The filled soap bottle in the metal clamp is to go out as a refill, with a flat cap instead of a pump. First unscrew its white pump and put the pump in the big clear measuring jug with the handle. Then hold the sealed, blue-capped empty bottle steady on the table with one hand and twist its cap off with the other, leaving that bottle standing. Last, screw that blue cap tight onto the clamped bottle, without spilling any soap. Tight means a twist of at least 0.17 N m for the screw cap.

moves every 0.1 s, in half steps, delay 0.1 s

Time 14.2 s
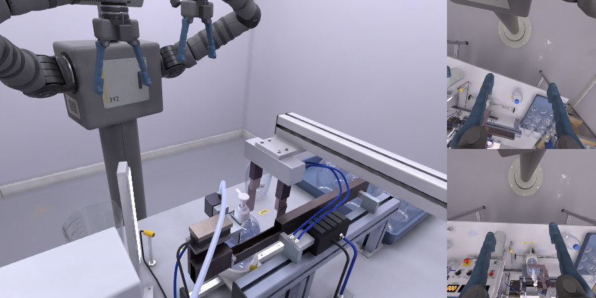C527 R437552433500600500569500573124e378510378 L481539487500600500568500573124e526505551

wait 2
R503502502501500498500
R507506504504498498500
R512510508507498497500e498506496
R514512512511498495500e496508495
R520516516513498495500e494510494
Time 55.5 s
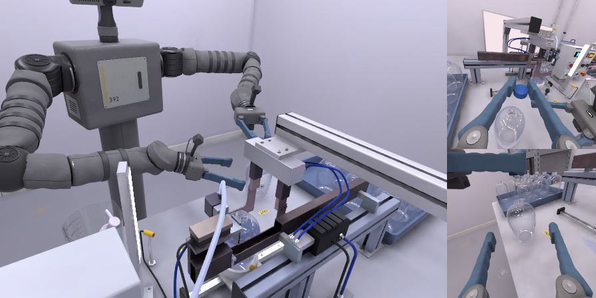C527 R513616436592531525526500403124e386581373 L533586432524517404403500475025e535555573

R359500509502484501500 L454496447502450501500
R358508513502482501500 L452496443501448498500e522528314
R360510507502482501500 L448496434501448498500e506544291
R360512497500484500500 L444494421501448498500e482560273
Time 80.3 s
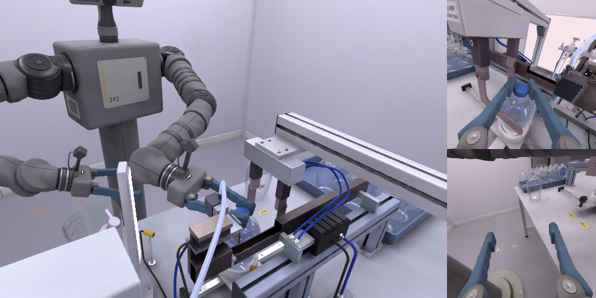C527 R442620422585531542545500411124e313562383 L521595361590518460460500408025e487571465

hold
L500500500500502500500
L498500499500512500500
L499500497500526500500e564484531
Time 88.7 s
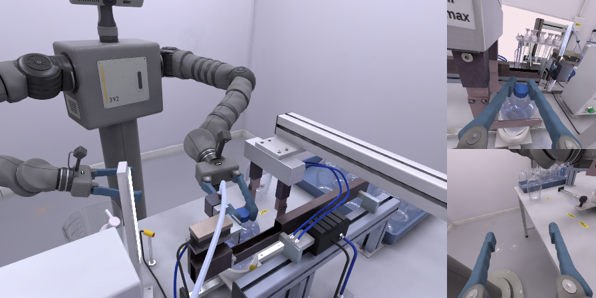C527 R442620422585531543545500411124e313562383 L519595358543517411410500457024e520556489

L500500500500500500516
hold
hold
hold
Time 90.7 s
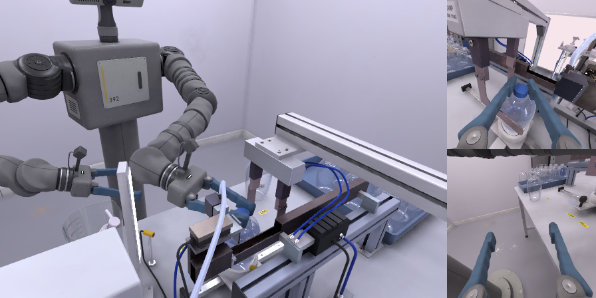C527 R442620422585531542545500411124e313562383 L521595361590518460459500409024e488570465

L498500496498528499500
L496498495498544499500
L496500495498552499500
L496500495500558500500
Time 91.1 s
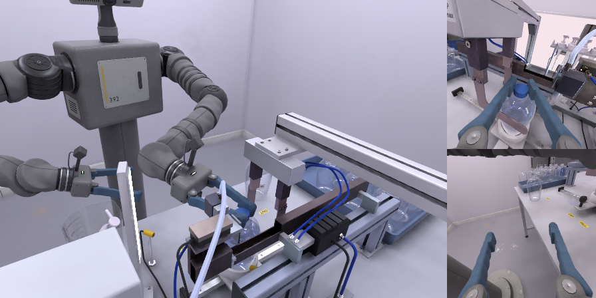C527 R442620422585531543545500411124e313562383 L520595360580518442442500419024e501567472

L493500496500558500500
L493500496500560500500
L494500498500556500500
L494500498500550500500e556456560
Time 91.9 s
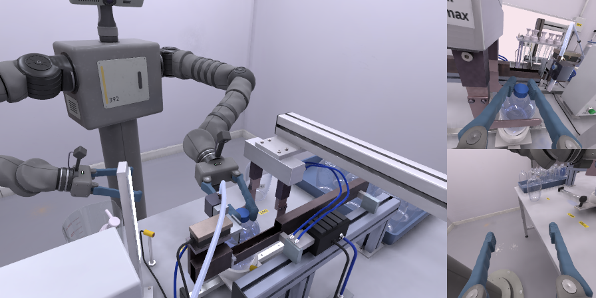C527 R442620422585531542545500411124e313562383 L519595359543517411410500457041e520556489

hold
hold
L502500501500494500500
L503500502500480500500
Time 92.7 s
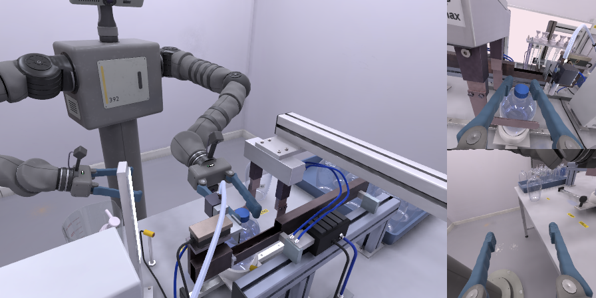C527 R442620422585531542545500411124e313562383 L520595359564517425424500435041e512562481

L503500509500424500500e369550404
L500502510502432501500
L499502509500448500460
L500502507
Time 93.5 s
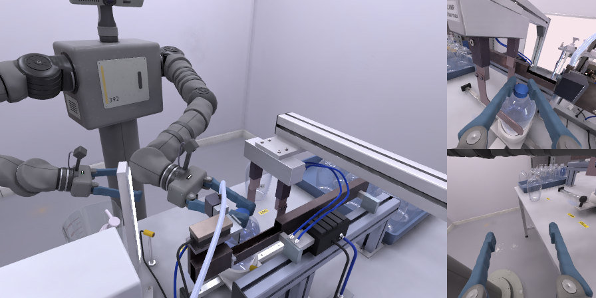C527 R442620422585531543545500411124e313562383 L521595361590517460459500409025e487570465

hold
hold
L498500499500506500500
L498500499500516500500
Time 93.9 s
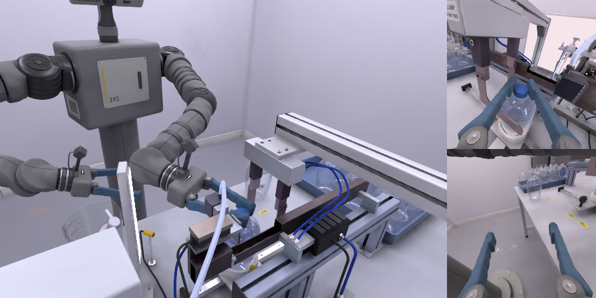C527 R442620422585531542545500411124e313562383 L521595361590517460460500409024e487570465

L498500496500530500500
L496500495500544500500
L496500495500552500500
L494500494500558500500
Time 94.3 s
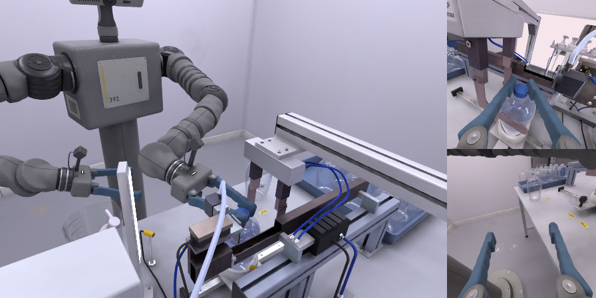C527 R442620422585531543545500411124e313562383 L520595360582517446445500417024e496569470

L493500496500558500500
L493500496500560500500
L492500497500556500500e571448567
L494500498500550500500
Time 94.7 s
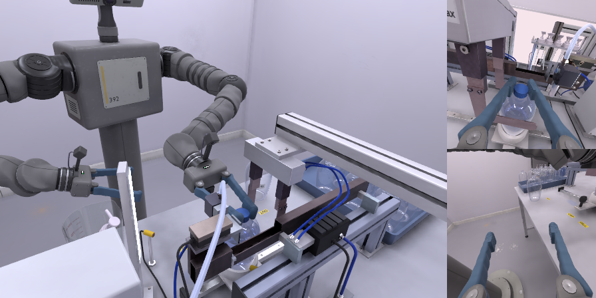C527 R442620422585531542545500411124e313562383 L519595359557517419418499442024e515560484

L496500499501536498516
L497500501500522500500
hold
hold
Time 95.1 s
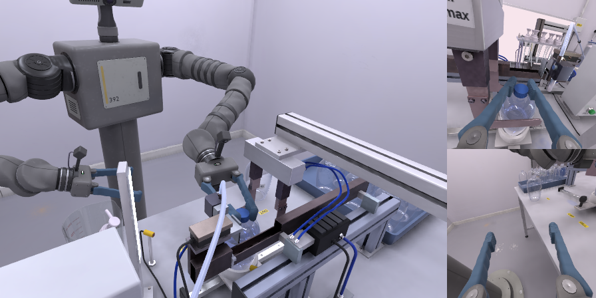C527 R442620422585531542545500411124e313562383 L519595358543517411410500457024e520556489

hold
hold
L502500501500492500500
L503500502500480500500
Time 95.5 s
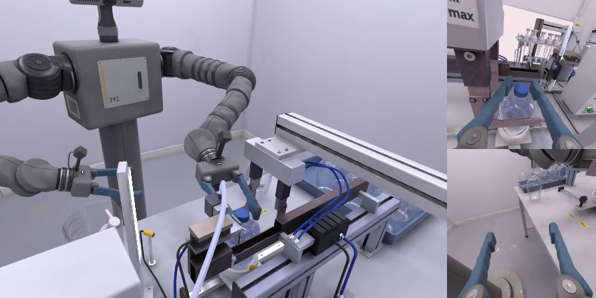C527 R442620422585531543545500411124e313562383 L519595359543517411410499457040e520556490

L504500501500462500500
L506500502500444500500
L507500504503430499500
L506500509503422499500
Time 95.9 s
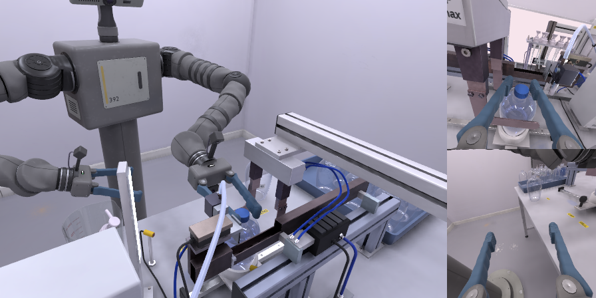C527 R442620422585531542545500411124e313562383 L520595359564517425424499435040e512562481

L503500509503424499500
L500502510500432500500
L499502509500448500460
L499502509500468500500
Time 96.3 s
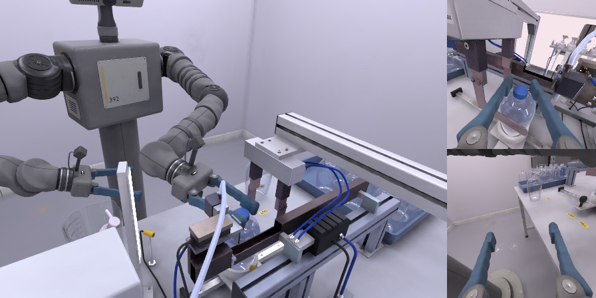C527 R442620422585531542545500411124e313562383 L521595360587518454454500411040e492570467

hold
L501500503
hold
hold
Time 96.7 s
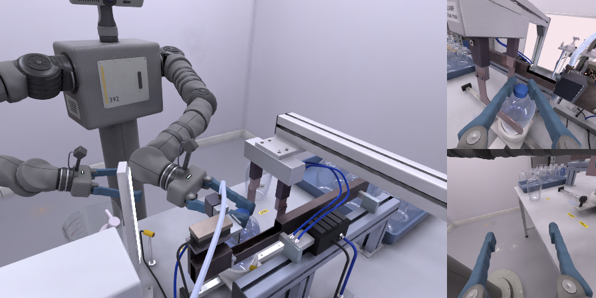C527 R442620422585531542545500411124e313562383 L521595361590518460460500409025e487570465

L500500500500504500500
L499500497500516500500e538488519
L499500497500530500500e570480535
L499500494500544500500
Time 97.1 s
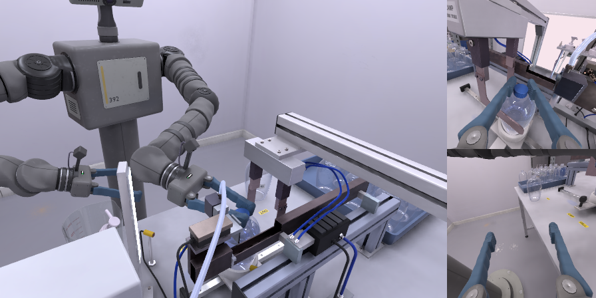C527 R442620422585531543545500411124e313562383 L520595360587518454453500412025e492569467

L497500493500552500500
L496500495500556500500
L496500495498558499500
L496500495500560500500
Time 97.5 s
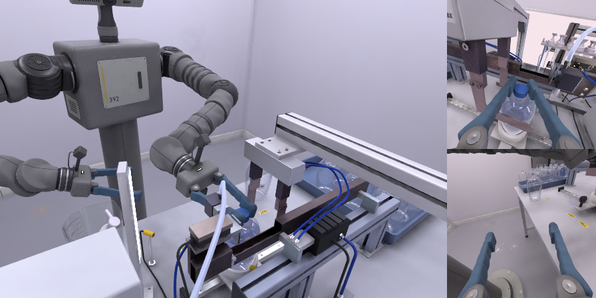C527 R442620422585531542545500411124e313562383 L520595359569518430429500429025e509563478

L495500497500556500500
L495500497500550500500e556456557
L496500499500538500500
hold
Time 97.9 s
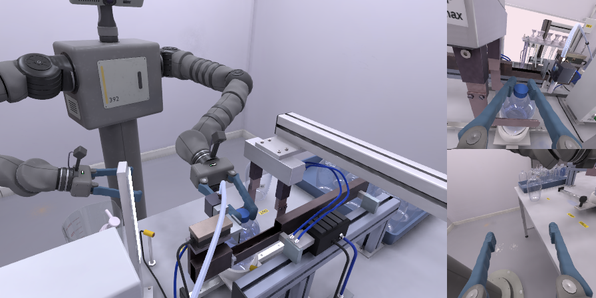C527 R442620422585531542545500411124e313562383 L519595359546517413412500453025e519557488

hold
hold
hold
hold
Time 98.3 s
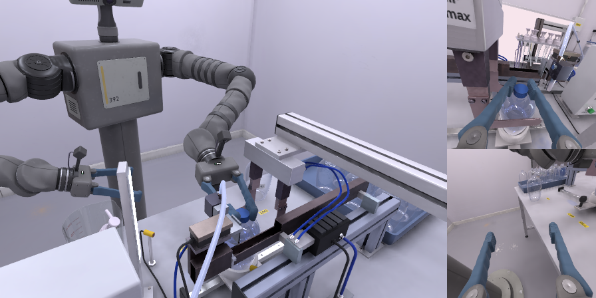C527 R442620422585531542545500411124e313562383 L519595358543518411410500457025e520556489

L502500501500500500515
hold
hold
hold
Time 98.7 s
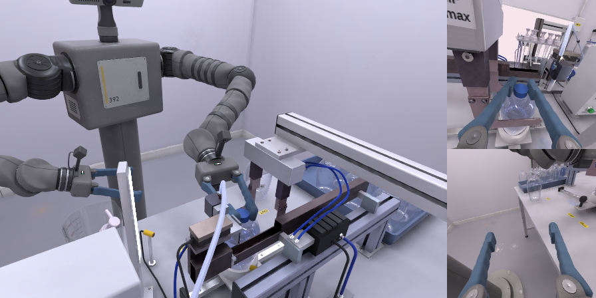C527 R442620422585531543545500411124e313562383 L519595358543517411410500457025e520556489

hold
hold
L500500500500494500500
L502500501500480500500
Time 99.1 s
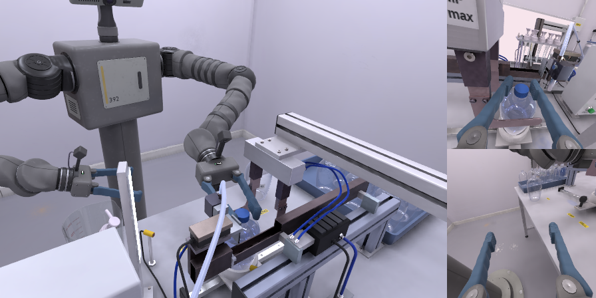C527 R442620422585531543545500411124e313562383 L519595359543517412410500456040e520556489

L503500502500462500500
L505500503500444500500
L507500504500430500500
L507500507500422500500
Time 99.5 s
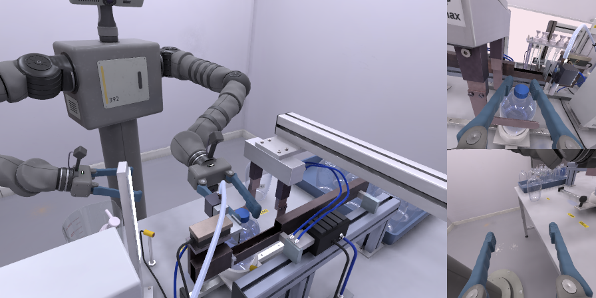C527 R442620422585531542545500411124e313562383 L520595359564517425424500435040e512561481

L503500509500424500500
L502502511501432498500
L500502510503448499460
hold
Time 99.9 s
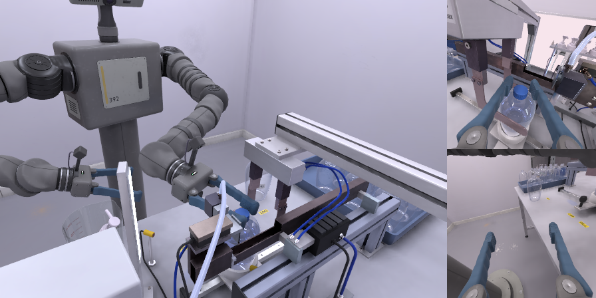C527 R442620422585531542545500411124e313562383 L521595360587518455454500411040e492570467

L499502504500484500500
hold
hold
hold
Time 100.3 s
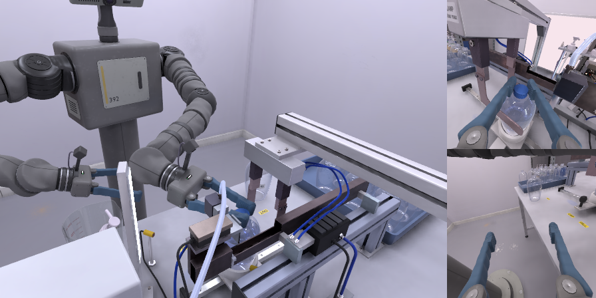C527 R442620422585531542545500411124e313562383 L521595361590518461460500408024e487570465

L498500499500506500500e515492506
L498500499500516500500e543488519
L498500496500530500500e574482538
L496500495499544502500e596474555
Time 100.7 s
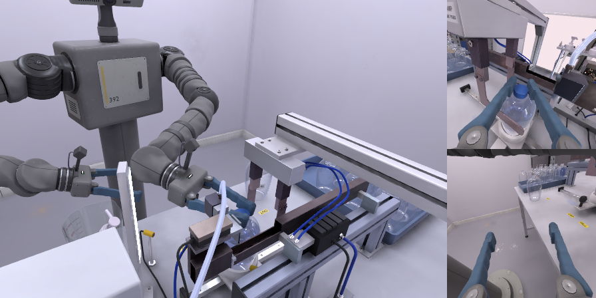C527 R442620422585531543545500411124e313562383 L521595360587518454454501411024e492569467

L496500495499552502500e605466566
L494500494499558502500e603458572
L493500496500558500500e595452574
L493500496500560500500e585450574
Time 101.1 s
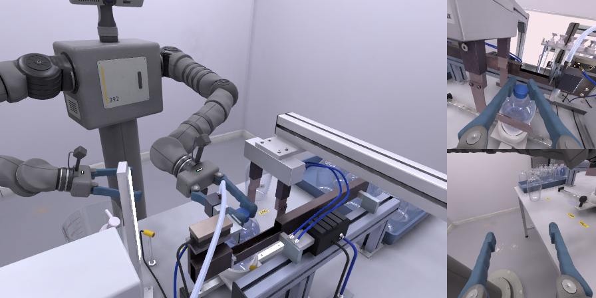C527 R442620422585531542545500411124e313562383 L520595359569518430429500430024e509563478

L494500498500556500500e571454570
L494502498500550500500e556462560
L494502501500536500516
L496502502500522500500
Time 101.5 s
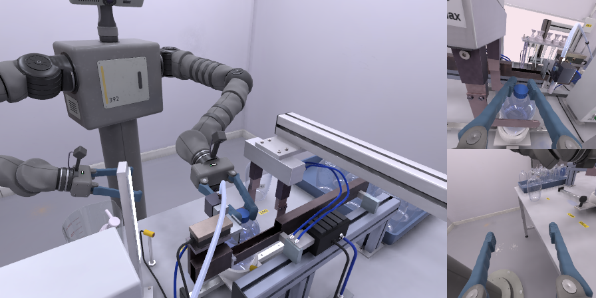C527 R442620422585531542545500411124e313562383 L519595358546517413412500453024e519556488

hold
hold
L501500503
hold
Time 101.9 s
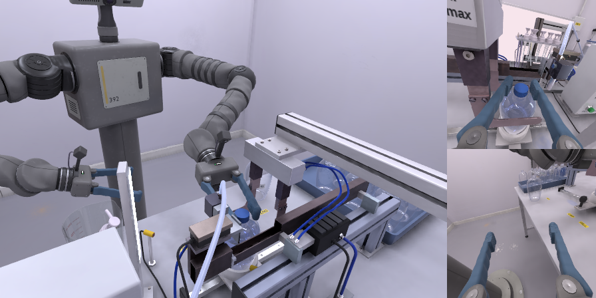C527 R442620422585531543545500411124e313562383 L519596359543518411410500457040e520555489

L503498499500492500500
L503498499500480500500
L504500501500462500500
L506500502500444500500
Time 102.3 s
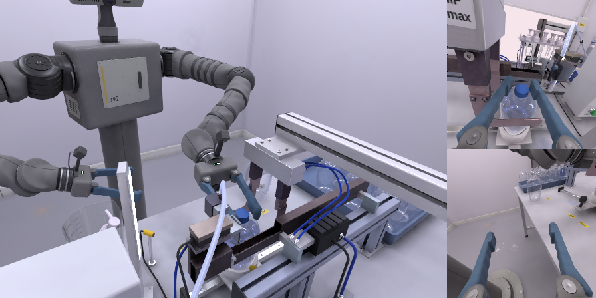C527 R442620422585531543545500411124e313562383 L519595359548518414412500452040e519556488

L508500506500430500500
L507500507500422500500
L503500509500424500500
L500502510500432500500
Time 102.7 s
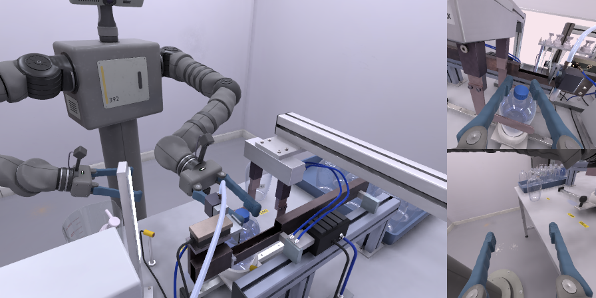C527 R442620422585531542545500411124e313562383 L521595359578518441440500420040e502566473

L499502512500448500460
L499502509501468498500
Le463500480
hold
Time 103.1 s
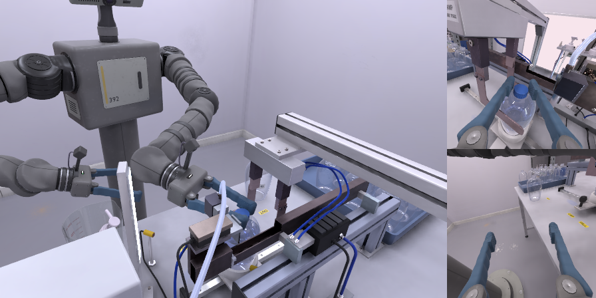C527 R442620422585531542545500411124e313562383 L521595361590518460459500409025e488570465

L500500500500498500500
hold
L500500500500504500500
L498500499500516500500
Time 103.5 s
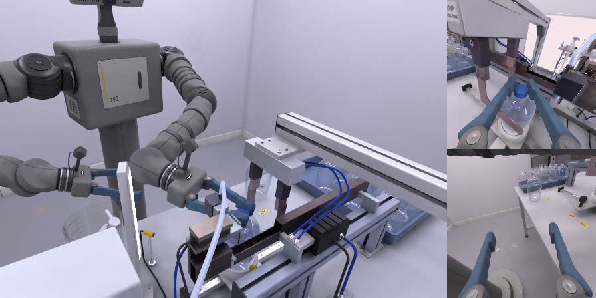C527 R442620422585531542545500411124e313562383 L521595361590518460460500409024e487569465

L498500496500530500500
L496500495500544500500
L496500495500552500500
L494500494500558500500
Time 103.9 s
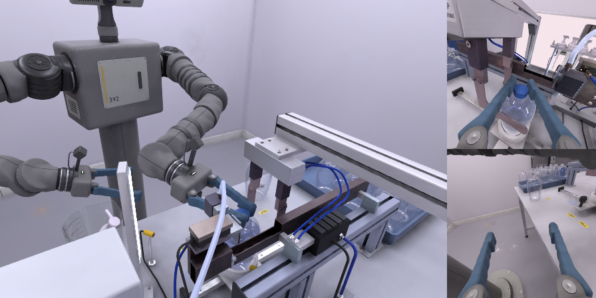C527 R442620422585531543545500411124e313562383 L520595360580518443442500419024e500567472

L494500494500560500500
L493500496500562500500e587444575
L493500496500558500500
L494500498500552500500
